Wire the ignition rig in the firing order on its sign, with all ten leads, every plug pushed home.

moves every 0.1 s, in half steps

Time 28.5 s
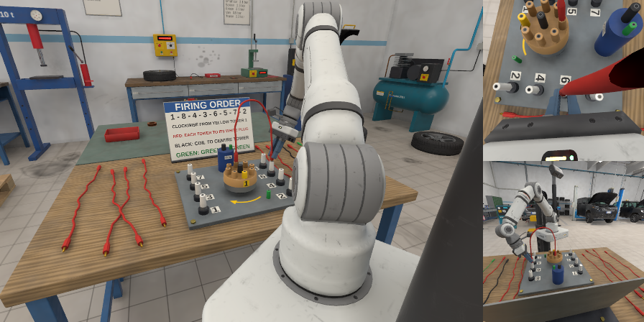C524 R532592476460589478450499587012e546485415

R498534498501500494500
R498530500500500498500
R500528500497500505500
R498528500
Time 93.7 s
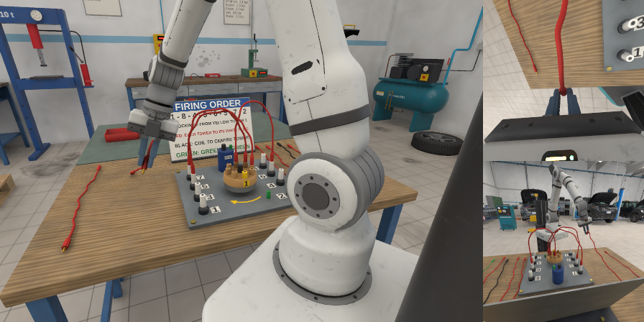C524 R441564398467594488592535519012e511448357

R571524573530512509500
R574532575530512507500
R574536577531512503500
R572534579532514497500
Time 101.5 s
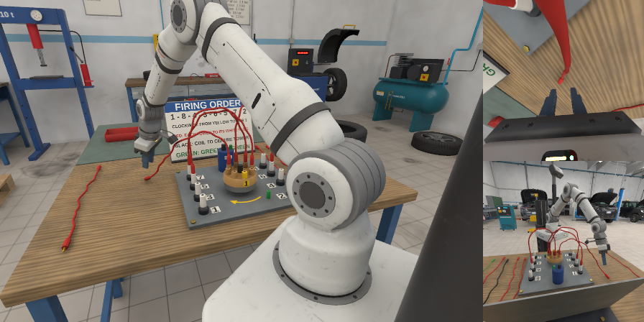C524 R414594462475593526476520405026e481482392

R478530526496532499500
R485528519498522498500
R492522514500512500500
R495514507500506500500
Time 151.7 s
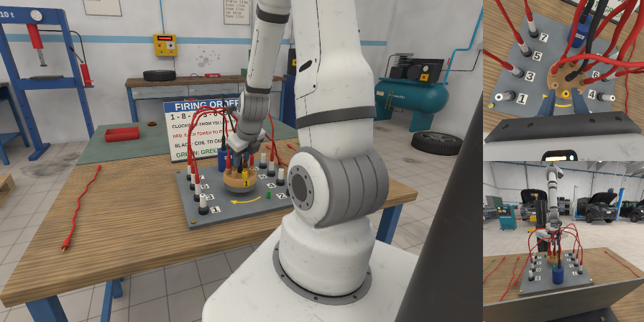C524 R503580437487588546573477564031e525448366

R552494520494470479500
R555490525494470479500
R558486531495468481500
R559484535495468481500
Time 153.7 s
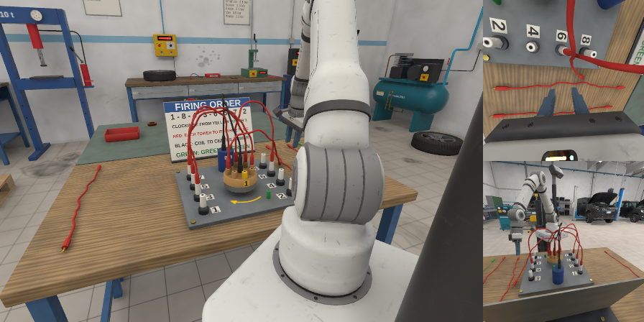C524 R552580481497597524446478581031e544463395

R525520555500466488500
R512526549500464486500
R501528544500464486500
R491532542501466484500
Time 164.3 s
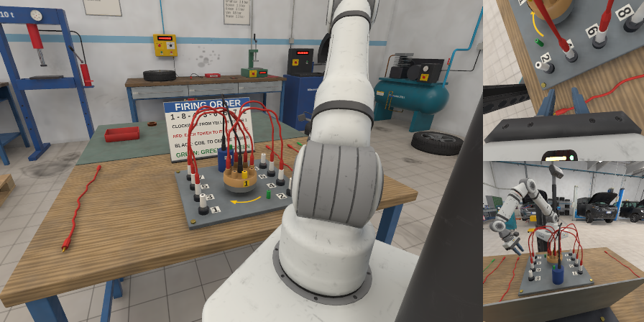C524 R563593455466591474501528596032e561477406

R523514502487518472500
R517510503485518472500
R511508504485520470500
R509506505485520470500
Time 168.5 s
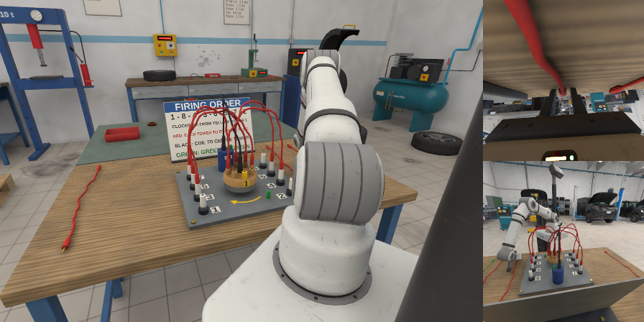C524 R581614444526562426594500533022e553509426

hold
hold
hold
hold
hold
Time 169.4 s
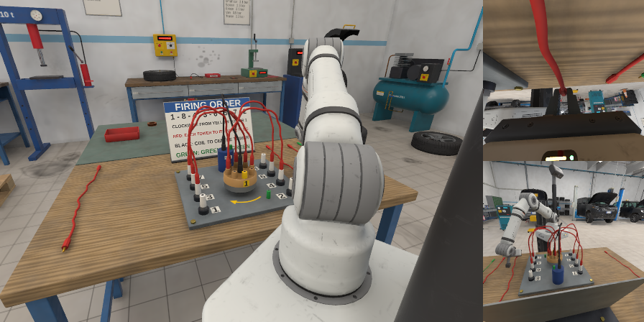C524 R581604444525565429594502535012e553502424

R515422504521494517500
R518424501526492520500
R520428501528490522500
R520430501530488521500
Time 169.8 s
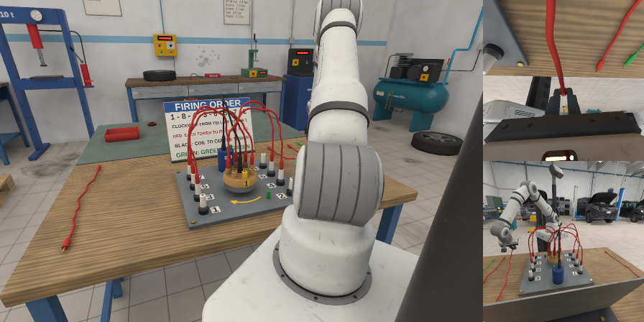C524 R585589444519581444590508542012e556482412

R523430502530490521500
R523428504530490521500
R523428502530490521500
R518430501530490521500
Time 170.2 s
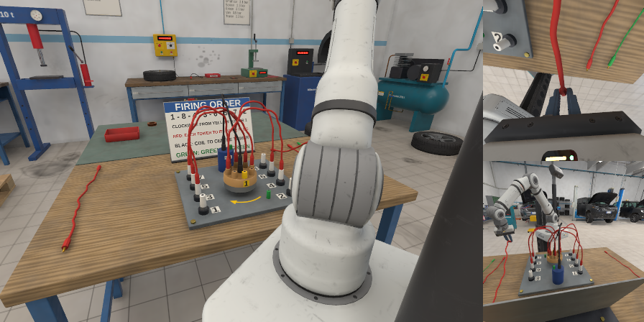C524 R590574445509593465585511551012e558467396

R506434499530490521500
R492442499528490522500
R467458495528488522500
R444472493528488524500
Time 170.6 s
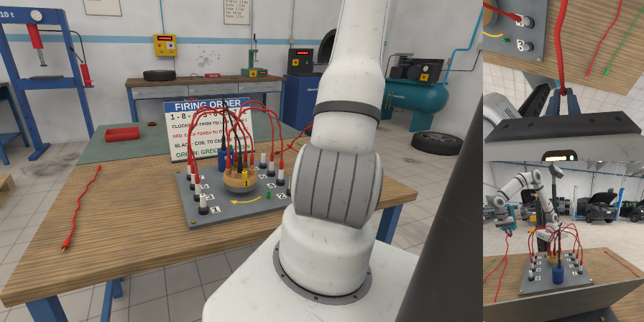C524 R586563444496599486579512561012e557457382

R419490491528488524500
R405504490528488522500
R395518489528488522500
R392526488526488522500
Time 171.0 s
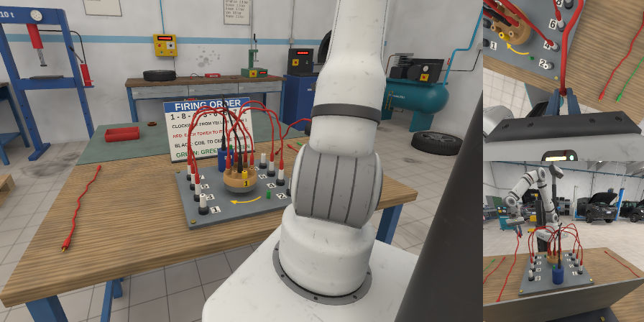C524 R565564442480598506571510570012e551450372

R390530488524490520500
R390530486521490517500
R390526486519490517500
R390522486519490517500
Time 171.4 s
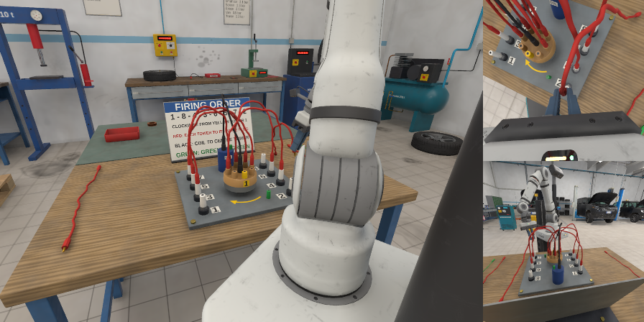C524 R542570439468593518564507576012e546448368

R389518488517490517500
R385512491517488515500
R384506495517486517500
R384504497517486517500
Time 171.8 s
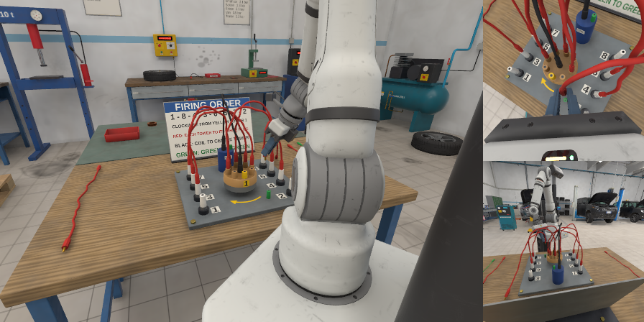C524 R518573438456586526557504582012e540448367

R384506497517486517500
R390512498517488515500
R419524500512492510500
R450534502507496507500
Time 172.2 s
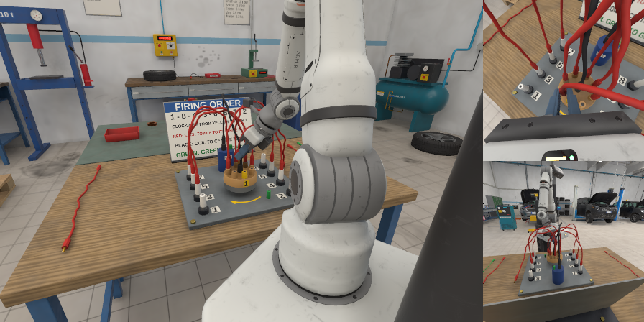C524 R499576437447579531551500586012e534449372

R476528504
R490518504
hold
hold
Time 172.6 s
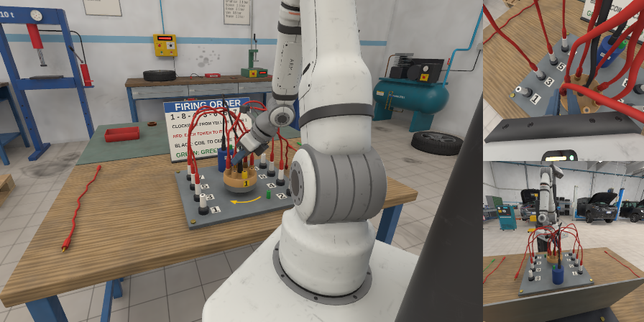C524 R497580438446578532551500586012e532452377

hold
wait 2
R498510500502498498500
R498518500
R498524500
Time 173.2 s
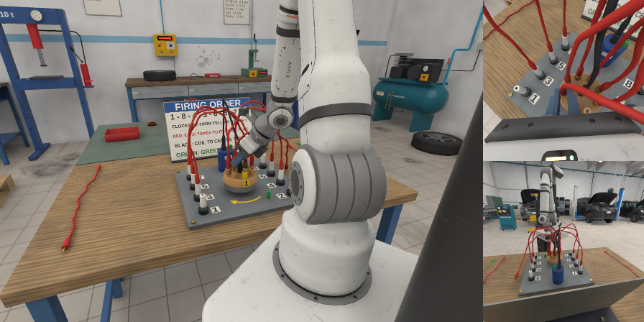C524 R496582438446578532550499587012e532453379

R500520500
R502514500
R500506500
hold
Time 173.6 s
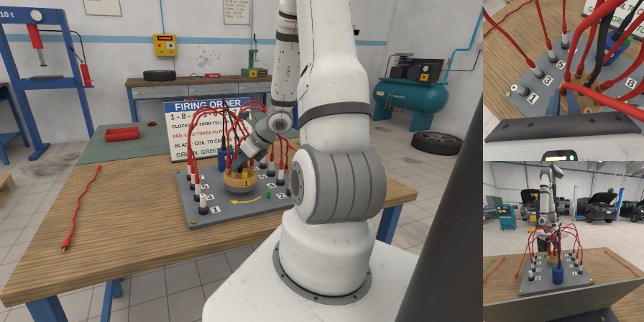C524 R497585438446578532550499587012e532454382

hold
R500510500
R500518500
R500526500497500496500
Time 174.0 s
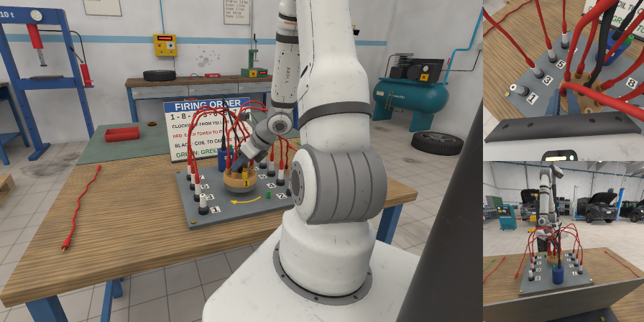C524 R497586438446578532550499587012e531455383

R498530500
R500524500
R500522500498500498500
R500510500
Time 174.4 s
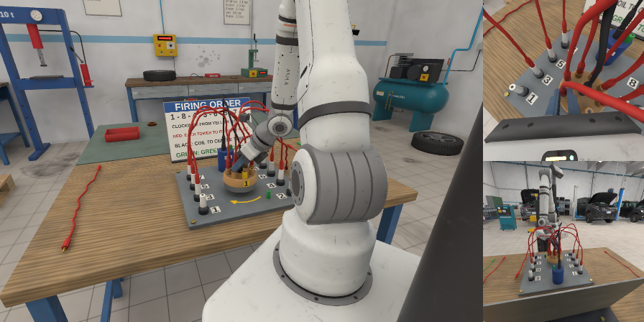C524 R497586438445577532550499587012e532455384

R500500500
R500498500
hold
hold
hold
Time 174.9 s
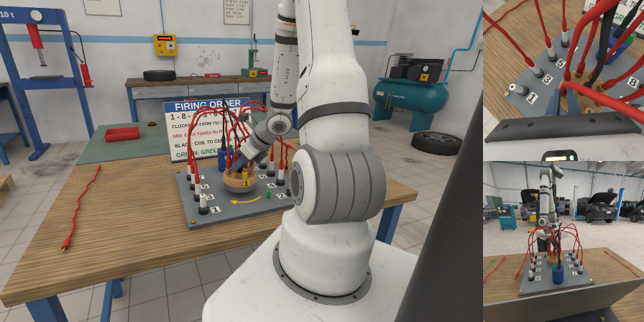C524 R496586438446578531550500587012e531455383

hold
R500498498500500500510
R500498498500500500509
hold
hold
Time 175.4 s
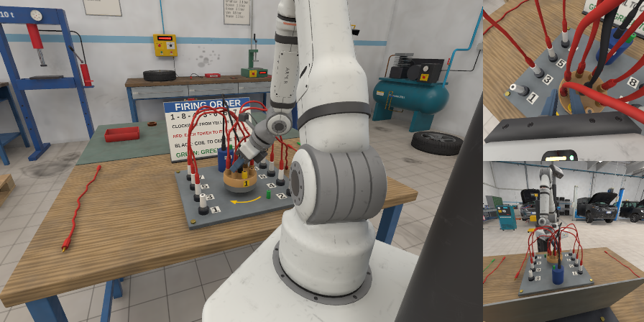C524 R496586438446578531550499587021e531455383

R506492499
R515476493
R532462486502496498500
R551456479505490493500
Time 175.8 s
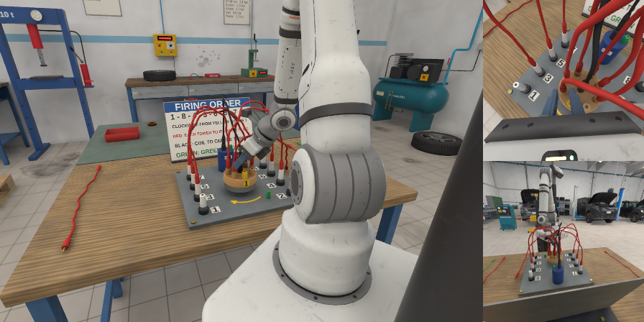C524 R500582437446579531549499587021e533452378

R569460476508484486500
R581472476511478482500
R586484479512474478500
R585494486510472478500
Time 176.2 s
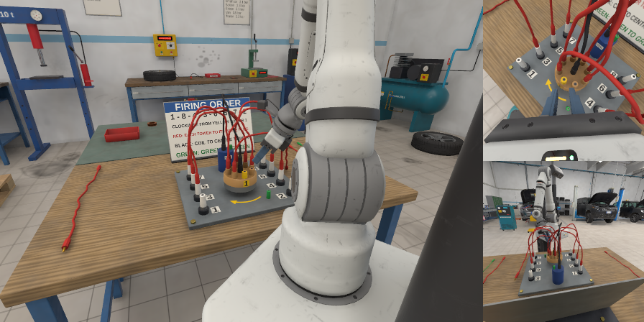C524 R516575432452583530534487593021e539447367

R580498495510470478510
R576500507508468476500
R573500526508468478500
R569504545507468479500
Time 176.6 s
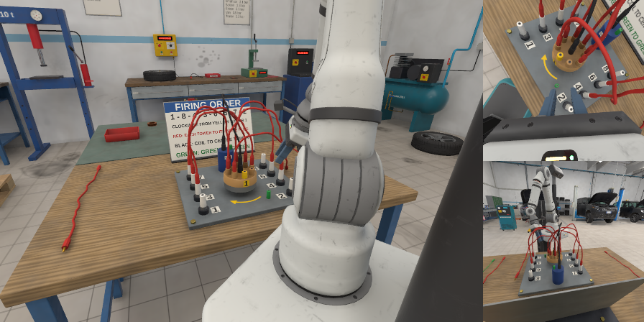C524 R533575433459588525510476597032e544447366

R566506564505468479500
R560510579505468479500
R551514583505468481500
R542518580505468481500
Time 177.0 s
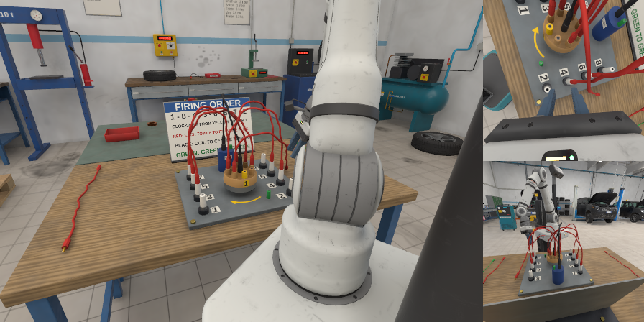C524 R546577448467592520483474595031e548453378

R530518572505468479500
R521520561507468479500
R514520557507468481500
R509520555507468481500
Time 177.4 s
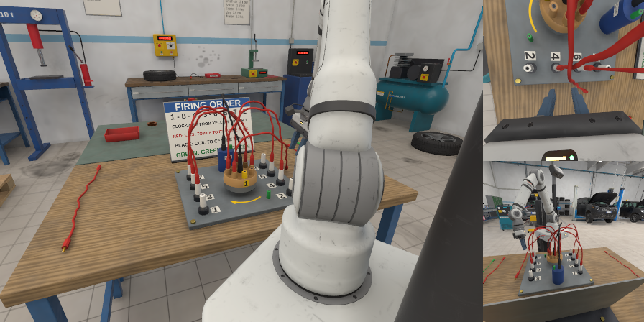C524 R551581462477596516457475586031e549459389

R508522561507466481500
R507524568505466483500
R510528573505468483500
R513530577505468483500
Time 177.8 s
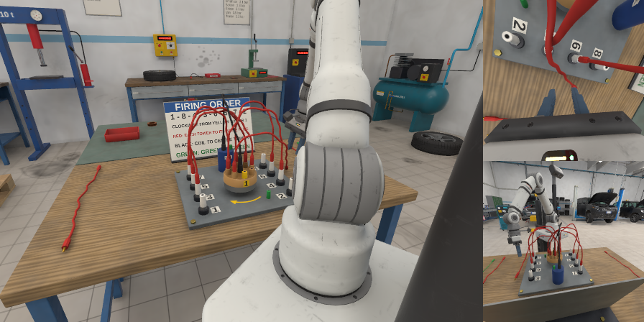C524 R553586476486598515434479572031e548467399

R512530571505466481500
R508530558505466481500
R501526540507468481500
R494520525507468481500
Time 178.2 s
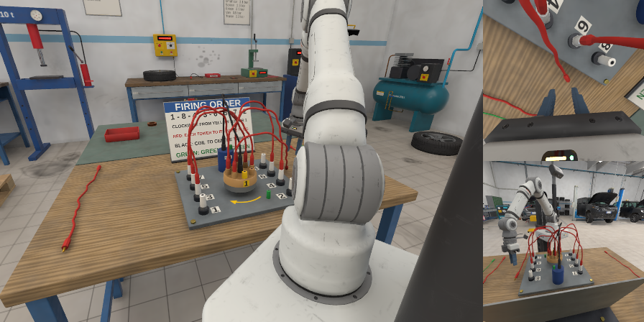C524 R554593489496599516416488553031e546476408

R490518512507468481500
R484518501509468482500
R481518495508470486500
R483516495506476489500
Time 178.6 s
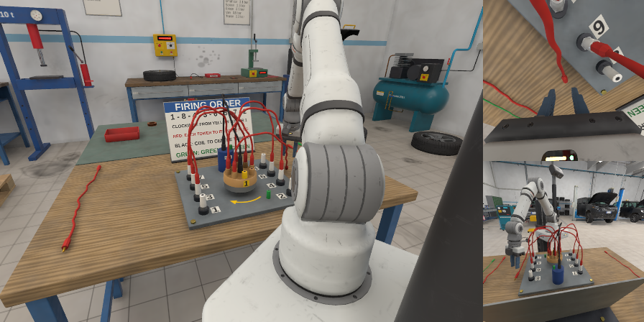C524 R551596490504598522405497531031e543477409

R489518496503484493500
R495516497502492498500
R498510498
R500504500
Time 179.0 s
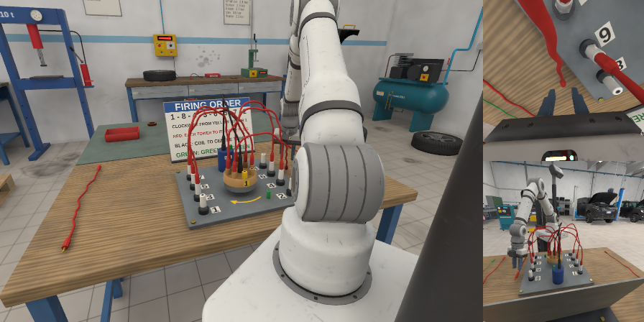C524 R550600490506597524403500523031e541477410

hold
hold
hold
hold
R503526508496508501500
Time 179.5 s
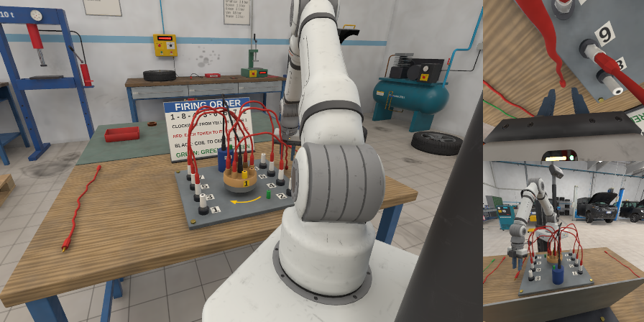C524 R550600490506597524403500524031e541478410

R506552513492516501500
R504558513494514501500
R501544508
R500528502
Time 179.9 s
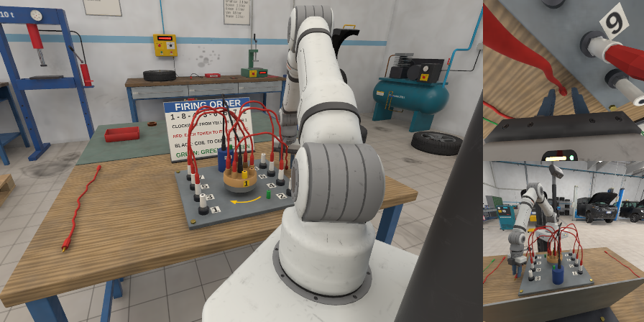C524 R551611492507598520405500532031e542486416

R502520502
hold
R500502502
hold
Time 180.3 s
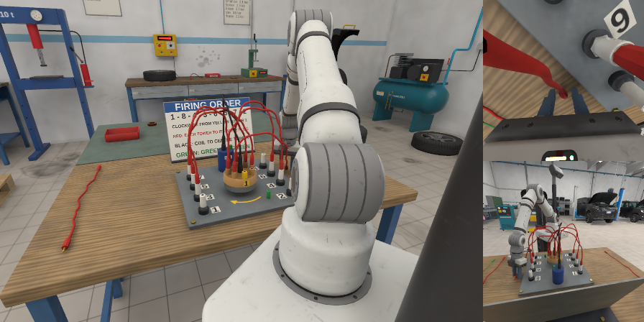C524 R551613492507598520405500532031e542488417

R500500500500500500468
hold
hold
hold
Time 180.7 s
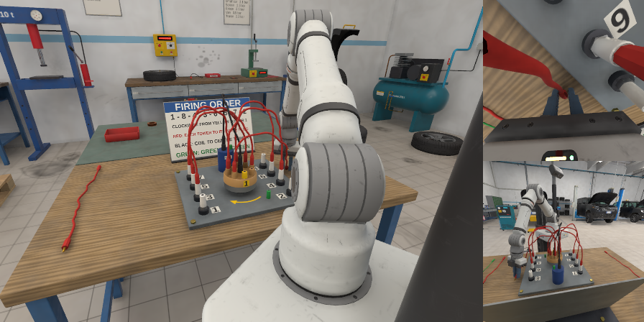C524 R551613492507598520405500532015e542488418

hold
hold
hold
hold
R500482500
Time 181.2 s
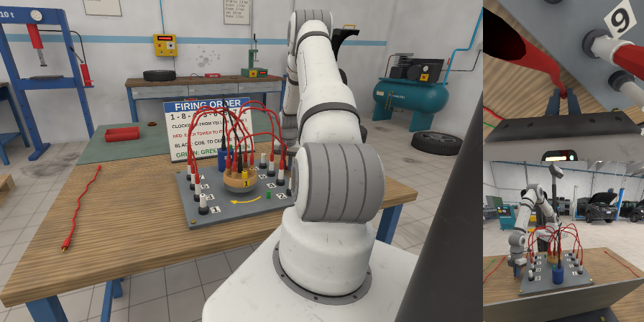C524 R551613492507598520405500532013e542488418

R500460500498500500500
R498436498494502501500
R495420497490506504500
R489406494487510506500
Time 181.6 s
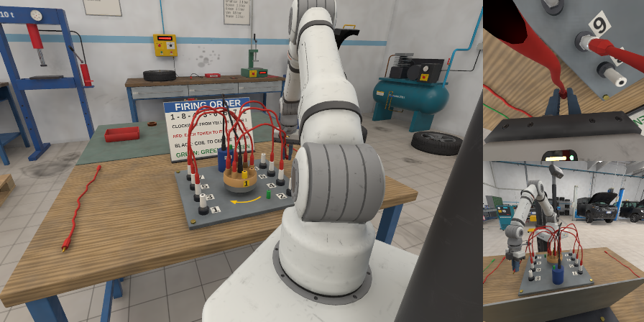C524 R550598492505599515406500534013e542481413

R484398489482514511500
R479394485480514514500
R477394486478512514500
R477394484478512514500
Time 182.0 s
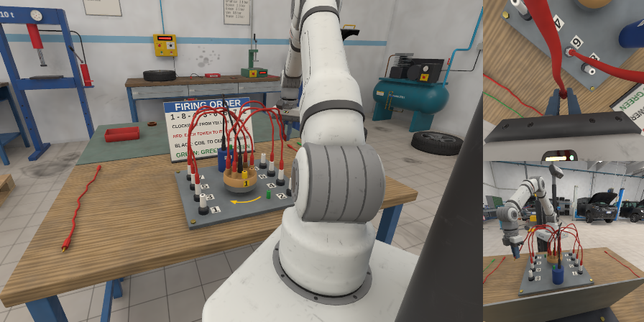C524 R546576489497600500410497543013e541474407

R477396486478514516500
R476408488476516516500
R473430494475516518500
R470478503473516519500
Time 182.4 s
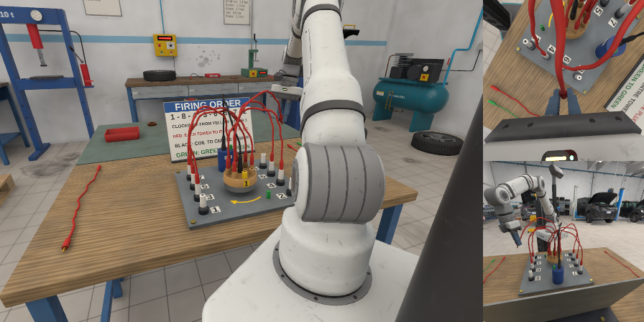C524 R540558487483597485416494554013e542473406

R469520511471518519500
R468550518471518519500
R467558520473518519500
R467558520473520521500
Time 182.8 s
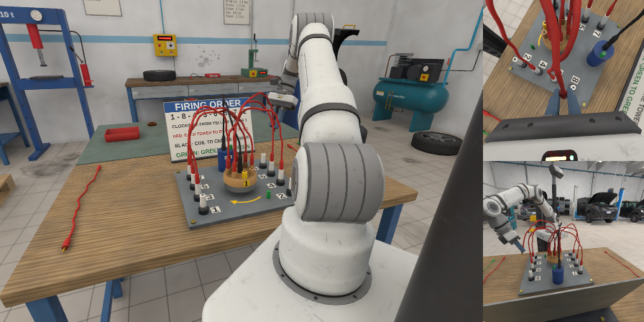C524 R533568490468589468425496565013e543489418

R469556519475520520500
R468562518475520518500
R467564512477518518500
R472562505484512513500
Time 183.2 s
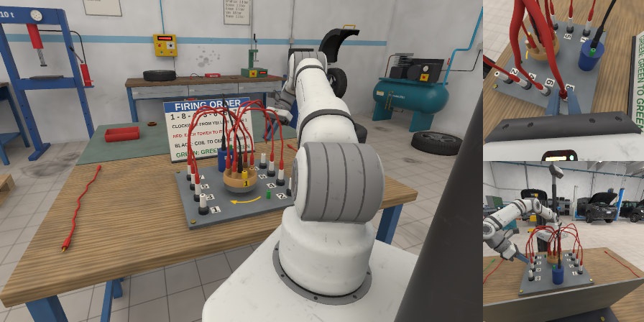C524 R526581494451577459435499576013e545510428

R484552499491506508500
R491534495
R495520497
hold
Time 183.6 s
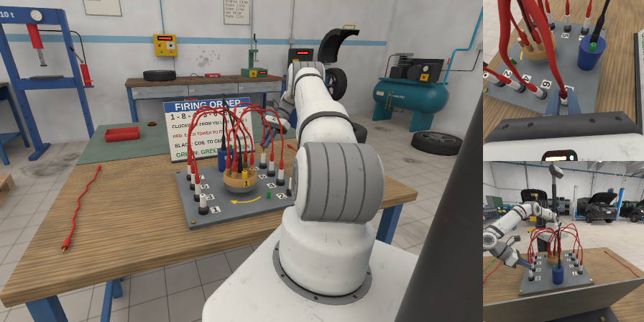C524 R524588493449575458436499577013e545516430

hold
hold
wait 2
R502508500
R502516502
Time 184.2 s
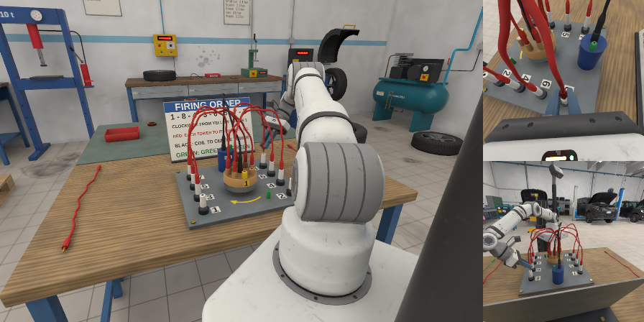C524 R525589493449575458436499576013e545516430

R500522502500500498500
R500522500
R500514498
hold
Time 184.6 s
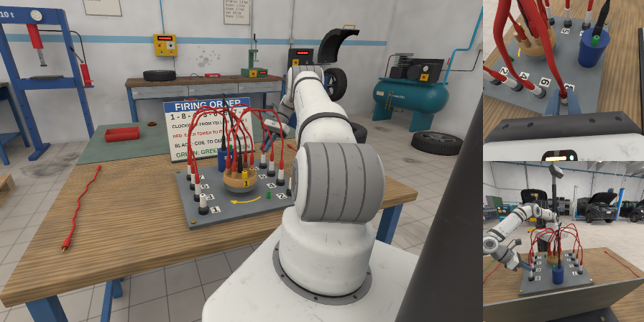C524 R525592493450575458436500576013e545519430

hold
R500512500
R500520500
R500526500504500497500
R500530500505500495500
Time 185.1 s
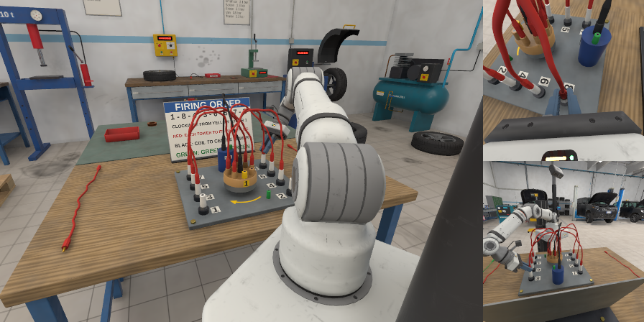C524 R525594493450576458435499576013e545519431

R500524502500502498500
R500524502494502503500
hold
R500522500502500498500
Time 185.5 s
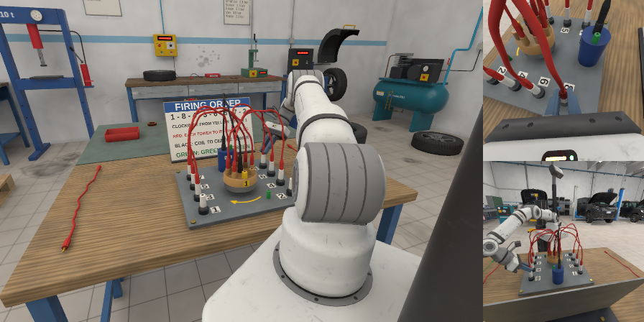C524 R525594493448574458436499577013e546522431

R500510500501500496500
R500500500
R500496500
hold
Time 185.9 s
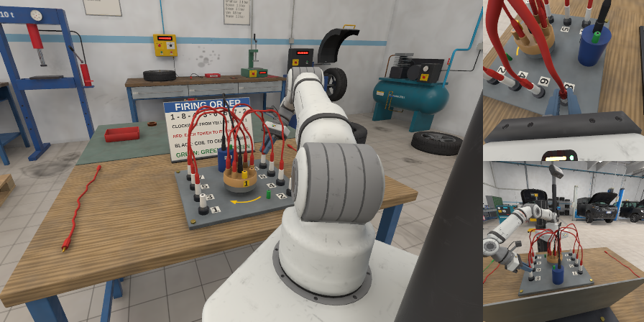C524 R525594493449575458436500577013e545519431

hold
R500496500500500500510
R500496500500500500509
hold
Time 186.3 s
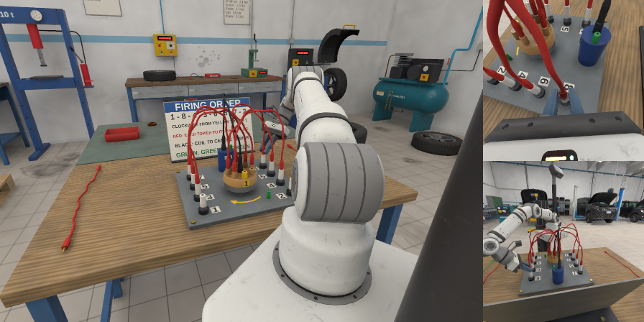C524 R525593493450576458436500577022e545519430

hold
R505494505
R512478512
R517462519499504496500
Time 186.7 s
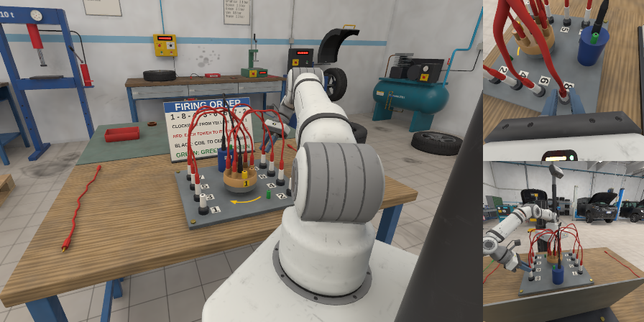C524 R526591494450575458436500577022e546520431

R517446528498510490500
R509440531497518482500
R499444531496524476500
R486450527496526474500
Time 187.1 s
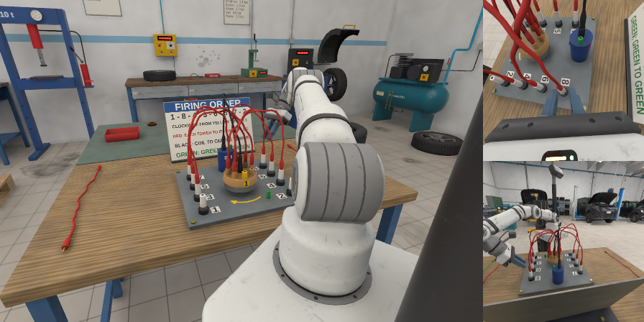C524 R528580501454580462446509584022e545521431

R477456522496528476500
R469462519496528476510
R458464517496528476500
R443468514496530474500
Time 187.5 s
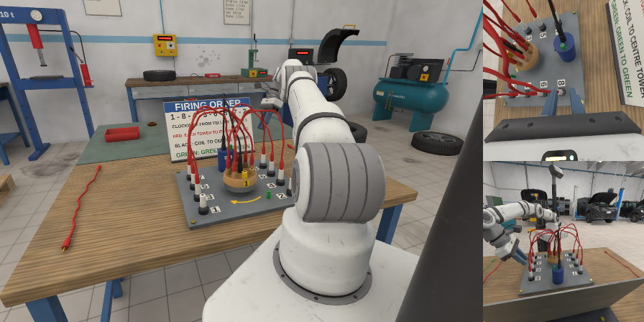C524 R521571505462587468467519592027e540518431

R428470508496530474500
R415474500496528476500
R402482496494526479500
R397490489495522481500
